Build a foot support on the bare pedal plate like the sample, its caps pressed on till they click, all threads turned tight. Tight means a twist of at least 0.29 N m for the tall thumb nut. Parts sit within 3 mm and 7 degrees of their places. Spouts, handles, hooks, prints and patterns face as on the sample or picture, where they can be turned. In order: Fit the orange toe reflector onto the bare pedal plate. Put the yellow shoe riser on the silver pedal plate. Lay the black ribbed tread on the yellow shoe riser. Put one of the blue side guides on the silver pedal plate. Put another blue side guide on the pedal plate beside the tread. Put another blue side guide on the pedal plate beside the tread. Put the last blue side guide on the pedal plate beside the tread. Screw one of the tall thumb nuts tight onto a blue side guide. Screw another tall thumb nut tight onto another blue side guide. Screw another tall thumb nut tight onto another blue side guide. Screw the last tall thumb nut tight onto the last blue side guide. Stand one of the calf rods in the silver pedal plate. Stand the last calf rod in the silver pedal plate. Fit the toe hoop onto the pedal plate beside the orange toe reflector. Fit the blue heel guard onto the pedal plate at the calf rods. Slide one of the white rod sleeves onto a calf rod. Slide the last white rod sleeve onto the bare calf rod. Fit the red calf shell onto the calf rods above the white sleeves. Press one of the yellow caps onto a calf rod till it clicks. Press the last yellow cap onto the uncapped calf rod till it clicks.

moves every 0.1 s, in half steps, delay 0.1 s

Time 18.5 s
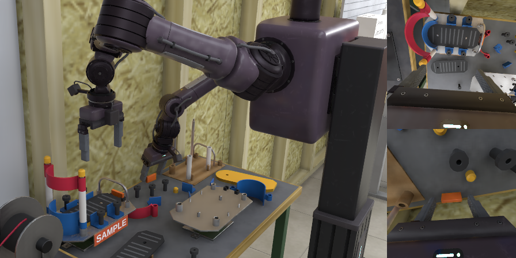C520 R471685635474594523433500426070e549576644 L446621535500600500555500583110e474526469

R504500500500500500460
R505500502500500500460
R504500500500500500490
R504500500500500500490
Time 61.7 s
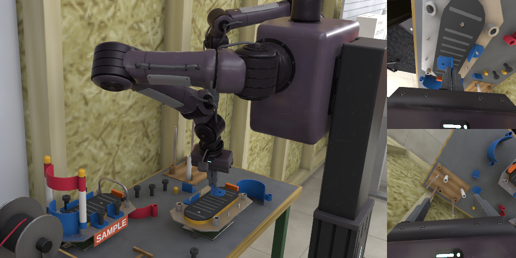C520 R523621657500600501512501401095e598534665 L524657564514594532409499541002e463555505

L531522450498524501500e505534426
L519522474498514501500e504524448
L509512492e506510467
Le502498475
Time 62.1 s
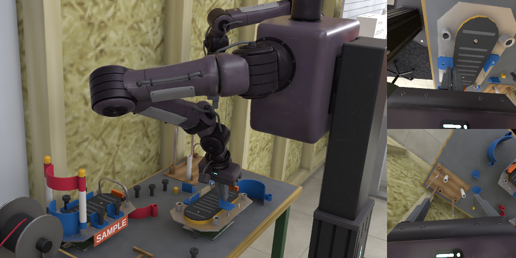C520 R523621657500600501512501401095e598533665 L529661555519594529417500555002e464565492

L503502501500500500500
hold
hold
L505508502
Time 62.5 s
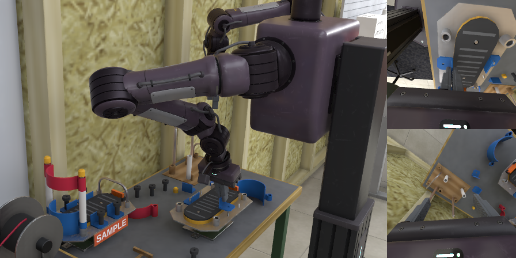C520 R523621657500600501512501401095e598533665 L529661555519594529417500555002e464566491

L506516504
L505518502
L505516502
L503516501
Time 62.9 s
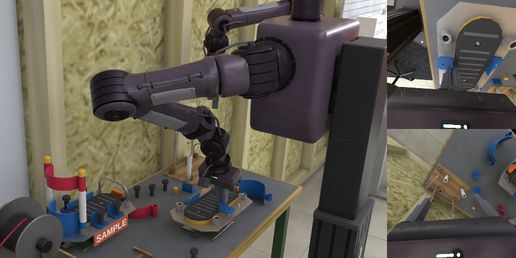C520 R523621657500600501512501401095e597533665 L529664555519594529417500555002e464567492

L503514501
L504510500e505506476
Le503500477
hold
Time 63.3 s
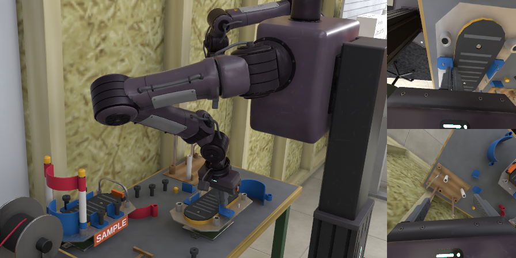C520 R523621657500600501512501401095e597533665 L529666555519594529417500555002e465570491

hold
hold
hold
L503502503
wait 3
L505510502
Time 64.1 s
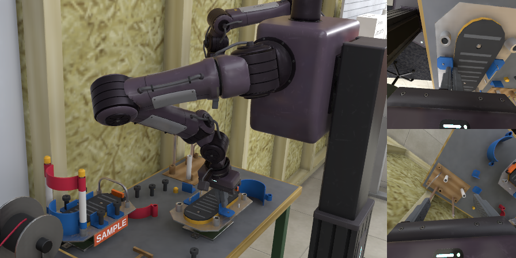C520 R523621657500600501512501401095e597533665 L529666555519594529417500555002e465570491

L505516502500500500511
L503512501
hold
L505504502
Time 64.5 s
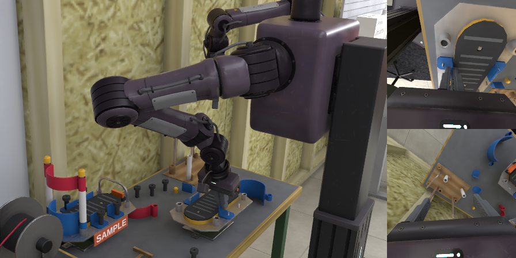C520 R523621657500600501512501401095e597533665 L529668555519594529417500555012e465571491

hold
hold
hold
R501512491500504500500 L503486501
R494526481500510500460 L500468500498500501500
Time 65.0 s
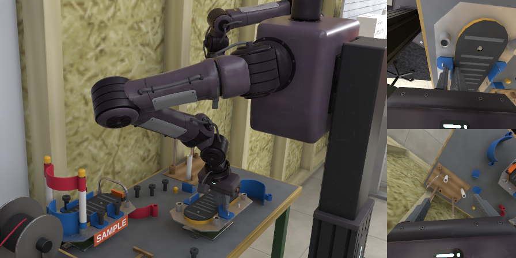C520 R523621657500600501512501401095e597533665 L529668555519594529417500555013e465571491

R486548462500516500460 L481452497496498502500
R477568447500524500460 L456440495495498504500
R472584434501528502460 L427440488492496506500
R468590426501532502460 L403444483490494507500
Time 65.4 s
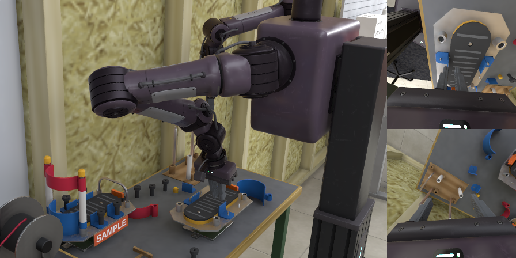C520 R518633647501600501497501400069e586539665 L522656554517595527416500554013e464559484

R467592423498532501467e390546477 L392448481488492507500
R467594423498532501500e392552470 L389450480486492508500
R468594426501532502500e398562465 L387448481486492508500
R467592429501532502500e403570457 L385448482488494507500
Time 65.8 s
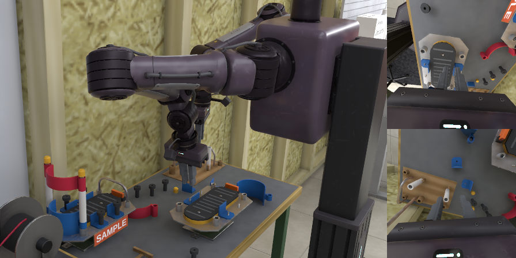C520 R511651632501600500476501403030e572546662 L500646549511597520413500550013e467550474

R474590439499528503500e414568452 L387450481488494507500e516470471
R479584450499522503500e427562451 L387450481485492506500
R488564472501512502500e448552459 L387450481486492508500
R498542490501504502500e471544473 L390450482488494507500
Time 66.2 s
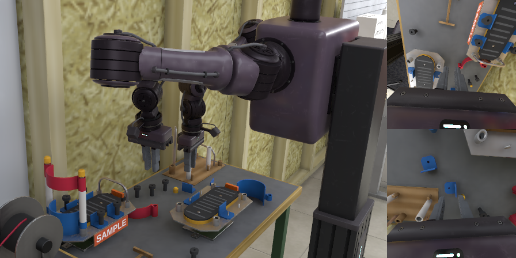C520 R504672617500600500455501411029e556562653 L471633544505599510410500544013e470541467

R504520498 L397452483487494506500e496474521
L409458485487494506500e494468531
R503500503500500500500 L434470489492496506500e495476528
L462482492495498504500
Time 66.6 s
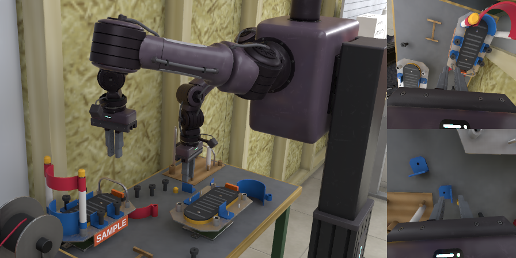C520 R504676616500600501454500411029e557565653 L451624540502600502409501541013e470536469

R504500500 L485492496
hold
hold
hold
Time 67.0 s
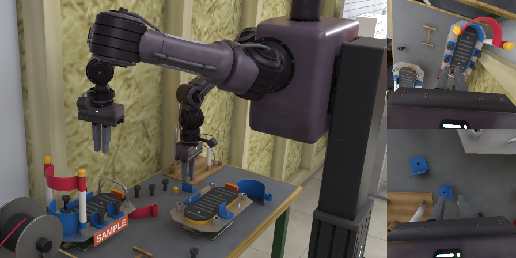C520 R504676616500600501454501411029e556565653 L445621538500600500408500540013e471534471

hold
R503518503
R503534501 L504500500
R504538500498500501500
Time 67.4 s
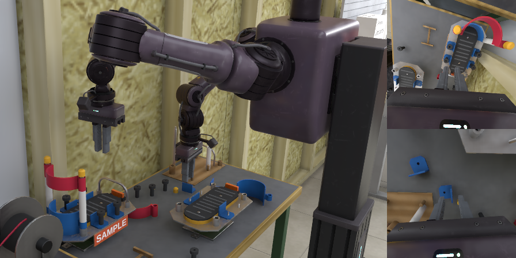C520 R504677616500600501454501411029e556565653 L445621539500600500408500540013e470534471

R504534500
R505520502500500500500
hold
R503500501
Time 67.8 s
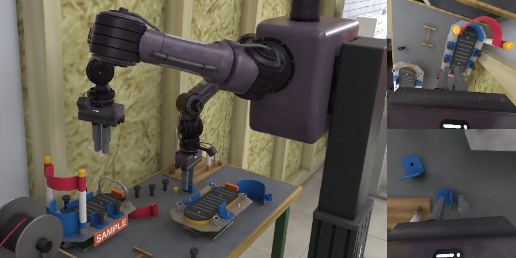C520 R504684616500600500454500411029e556570652 L445621539500600500408500540013e470534471

R503500501500500500471
hold
hold
hold
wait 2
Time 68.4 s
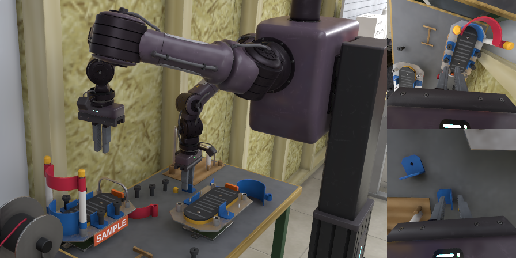C520 R504684616500600500454500411019e556569651 L445621539500600500408500540013e470534471

hold
hold
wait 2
R504486500
R504468500500498500500
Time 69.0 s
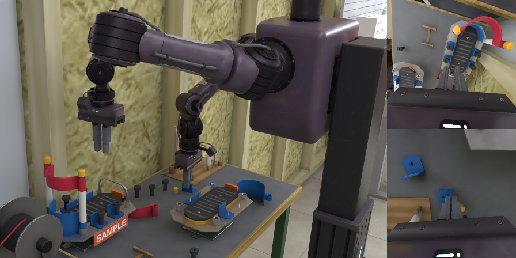C520 R504684616500600500454500411002e556569651 L445621539500600500408500540013e470534471

R507454491500488500500
R514446477500472500500e479466492
R522446456500448500500e470460485
R530452437500424500500e458462474
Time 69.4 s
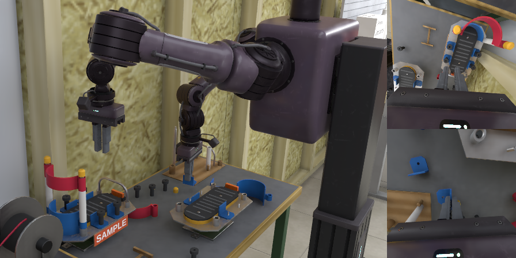C520 R504674614500600500463500407002e556563653 L445621539500600500408500540013e470534471

R533458425500410500500
R535460420500406500500
R535460420500404500500
R536464421502406499500e446466451
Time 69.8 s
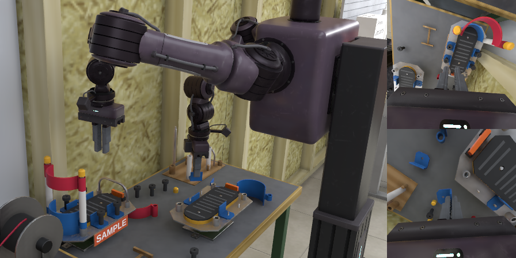C520 R512663596500600500535500406002e549553648 L445621539500600500408500540013e471534471

R532476432500420500500e446472445
R525492446499436498500e455490450
R516512467499460498500
R509522485500480500500
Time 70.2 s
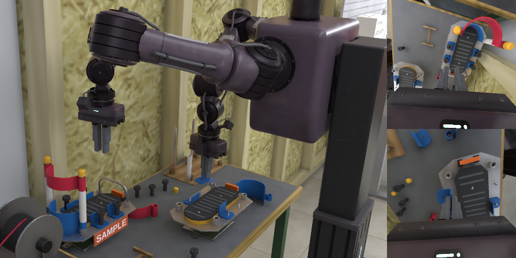C520 R517658583500600500578500437002e543549642 L445621538500600500408500540013e470534471

R506516498
hold
R504502500
hold
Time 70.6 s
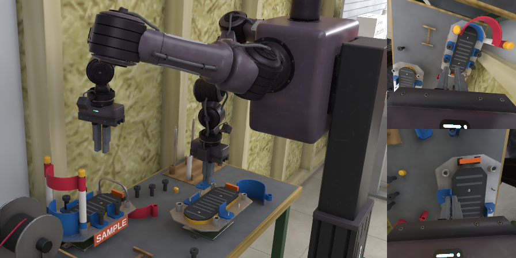C520 R518661581500600500583500444002e541550640 L445621539500600500408500540013e470534471

hold
hold
R503510501
R503518501501498502500
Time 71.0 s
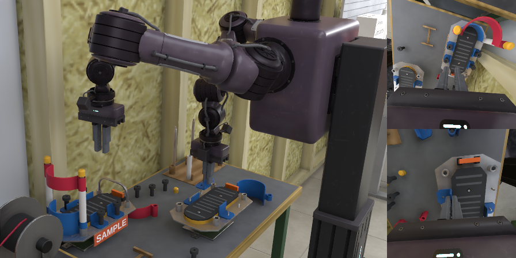C520 R518661581500600500583500444002e541551640 L445621539500600500408500540013e470534471

R503520501
R503516501
R504514500
R505514502
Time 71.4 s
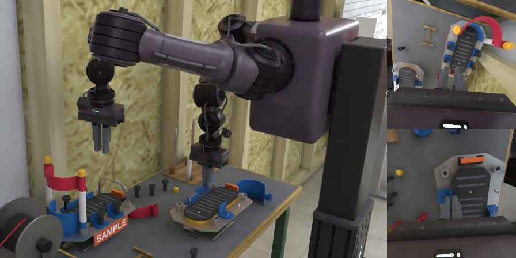C520 R518665580500600500583500445002e540553639 L445621539500600500408500540013e470534471

R503510503
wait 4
R503500501
hold
hold
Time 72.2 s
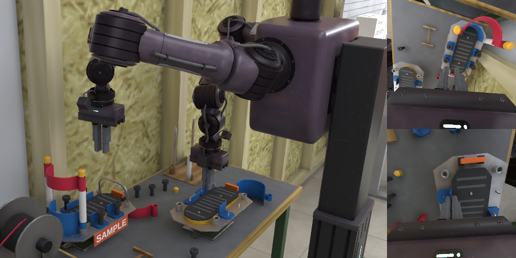C520 R518666581500600500583500445002e540554639 L445621539500600500408500540013e470534471

hold
R503510501
R503516501500500500511
R503512501
hold
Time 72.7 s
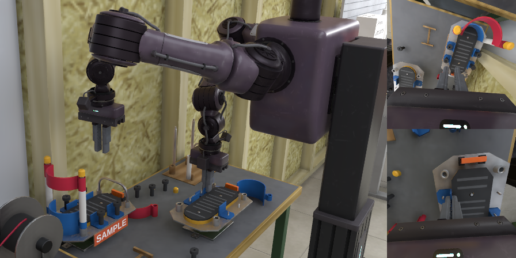C520 R518668581500600500583500445002e540555639 L445621539500600500408500540013e470534471

hold
hold
hold
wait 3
R503484501
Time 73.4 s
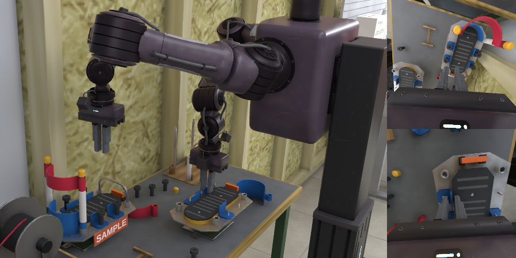C520 R518668581500600500583500445013e540555638 L445621539500600500408500540013e470534471

R504468505
R506458519500498500500
R511460541500494500516e516460517
R516486574500486500500
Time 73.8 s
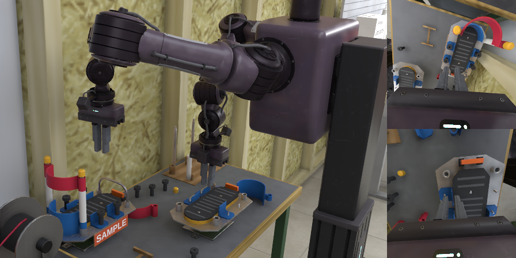C520 R518662582500600500584500445013e542551641 L445621539500600500408500540013e470534471

R520518602500480500500
R522540617498480501500e569534560
R523548619498480501500e585562561 Le496506511
R525552613500480500500e576558546
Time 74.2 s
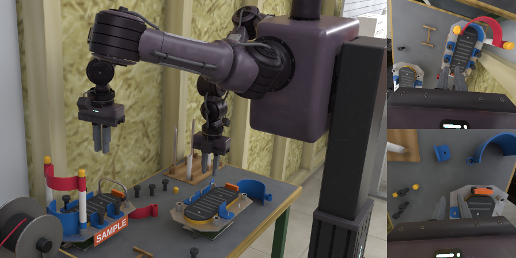C520 R521664602500600500590500456029e556549654 L445621539500600500408500540013e470533471

R521550600503480501500e549542523
R516542567503486501500e523536508
R509532537500492500500e501530497
R504516515
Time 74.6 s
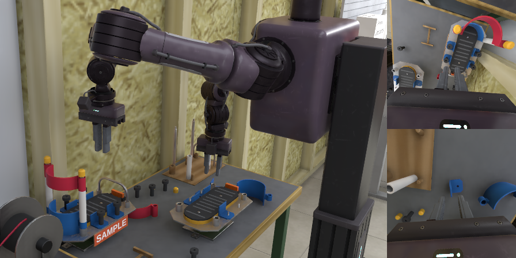C520 R525674623500600500595500468029e572559662 L445621539500600500408500540013e471534471

hold
hold
hold
R505518502503500501500
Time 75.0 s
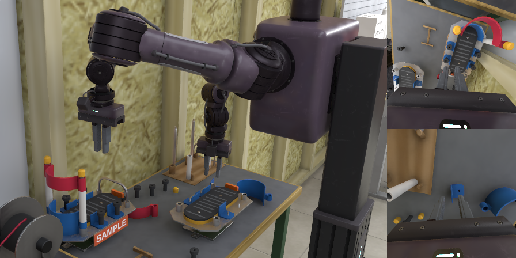C520 R525676625500600499595500470029e573560663 L445621539500600500408500540013e471533471

R505536502
R504540500
R504534500
R504520500
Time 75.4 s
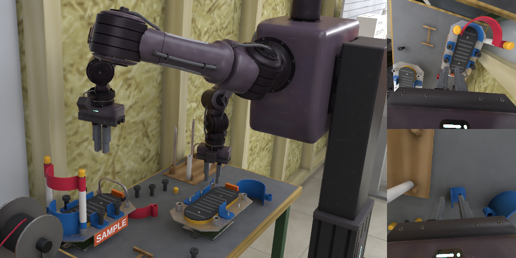C520 R525682625500600501595500470029e572563662 L445621539500600500408500540013e471533471

hold
hold
R503502501500500500471
R503502501
hold
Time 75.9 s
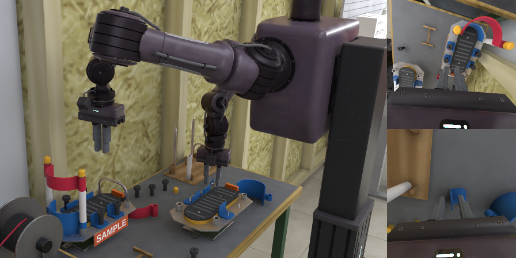C520 R525684625500600501595500470029e571565661 L445621539500600500408500540013e471533471

hold
hold
hold
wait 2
R503488503
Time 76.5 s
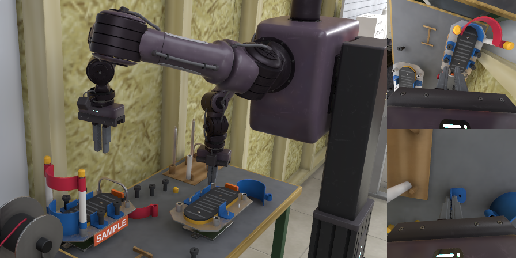C520 R525684625500600501595500470002e571565661 L445621539500600500408500540013e471533471

R505468502
R504440498e493466503
R506418493500502500500e493454503
R509412475500504500500
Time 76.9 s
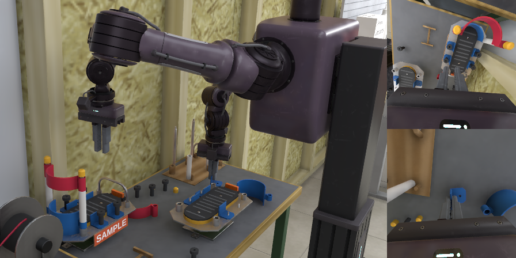C520 R525677625500600500595501470002e573561663 L445621539500600500408500540013e471534471

R514420451500506500500
R520444420499512498500
R523468397499514498500
R527486386500516500500e407516455
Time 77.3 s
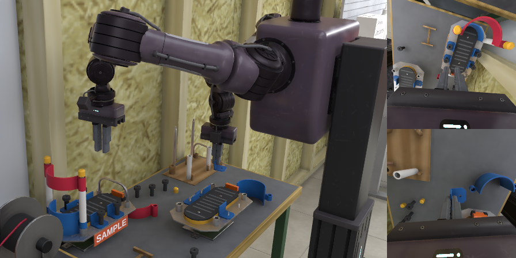C520 R527659614499600500593501464002e573554663 L445621539500600500408500540013e471534471

R528494382500516500500e396518445
R528496382500516500500
R526500384500516500500
R522508395498516501500e405516410
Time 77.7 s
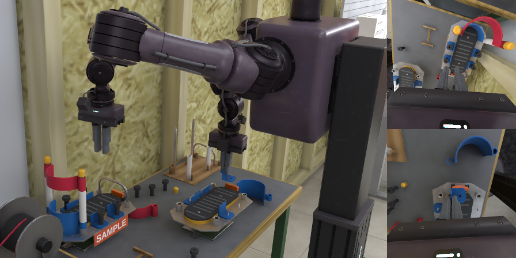C520 R533657588500600501589501453002e555558653 L445621538500600500408500540013e470534471

R520518411498514501500e420508415
R515524444500508500500
R510526472500504500500
R506518493
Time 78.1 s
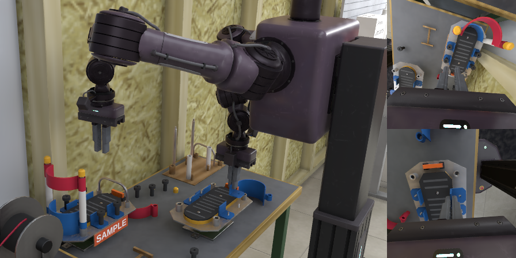C520 R537660569500600501584501445002e539562637 L445621538500600500408500540013e470533471

hold
hold
hold
R504510498500500500500
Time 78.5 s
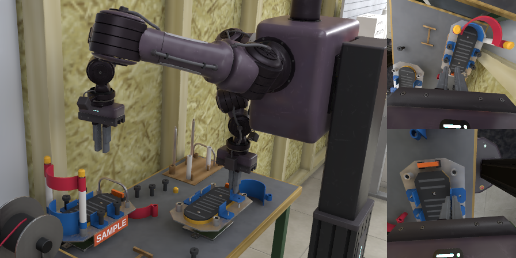C520 R537662568499600500583501445002e539564636 L445621539500600500408500540013e470533471

R504518498499500498500
R504518500
R505516502
R504514500
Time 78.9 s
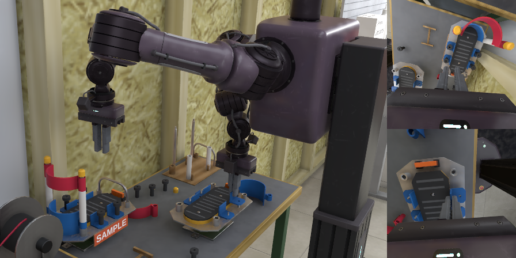C520 R537664568501600500583500445002e539565635 L445621539500600500408500540013e470533471

R503514501
hold
hold
hold
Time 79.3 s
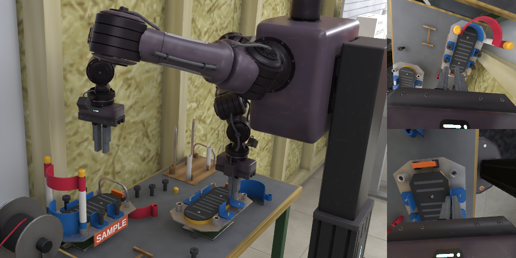C520 R537667568500600500583500445002e539567635 L445621539500600500408500540013e470533471

R504510500
R504516500500500500511
R503512501
R503506501
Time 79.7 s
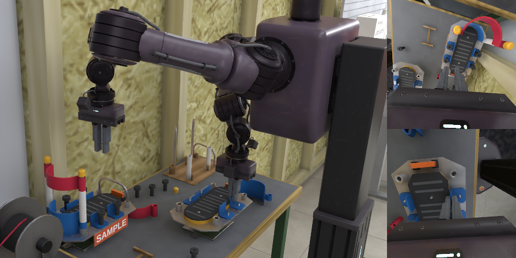C520 R537668568501600500583499445002e539568635 L445621539500600500408500540013e470533471

R503504501
hold
hold
hold
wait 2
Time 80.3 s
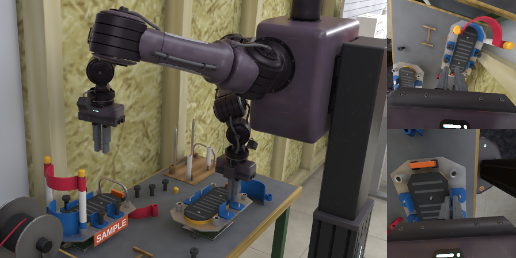C520 R537668568501600500583499445012e539568635 L445621539500600500408500540013e470533471

hold
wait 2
R503488501
R501474502
R493466509501494502500
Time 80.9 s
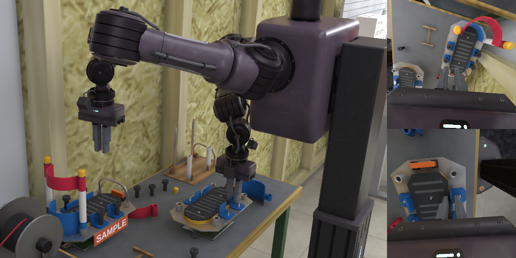C520 R537668568501600500583499445013e539567635 L445621539500600500408500540013e470533471

R483464522500484500536
R462474543500470500500e509454522
R441490560500458500500e513452525
R428502575500448500500
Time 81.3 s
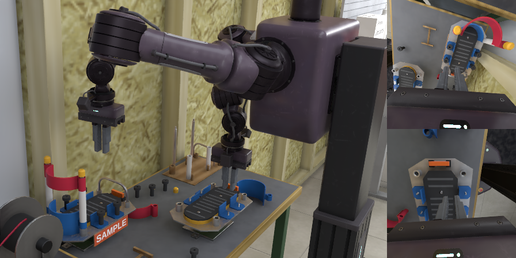C520 R530660574500600500591500459013e542557641 L445621538500600500408500540013e470534471

R420506582500442500500
R418508583500440500500
R418508583501440502500e496478495
R418508583499440503500e487478486
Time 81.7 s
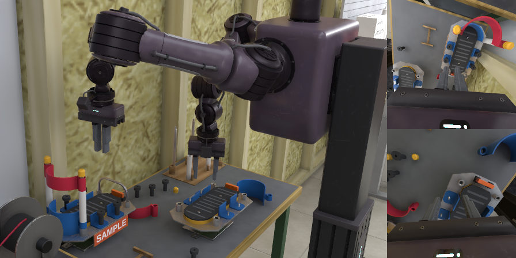C520 R514661589501600500600499496049e546552646 L445621539500600500408500540013e470534471

R419510585500440500500e476486475
R420514582500442500500e465494465
R426520575501446502500e460508458
R444538561501456502500e465542465
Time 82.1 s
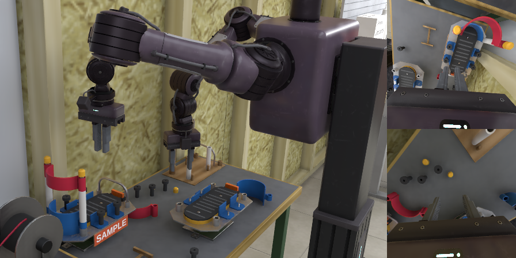C520 R495663607501600500592499539049e545547644 L445621539500600500408500540013e470533471

R464552542501468502500e471566469
R485550522501482502500e477566473
R499536507e480550474
R505518502
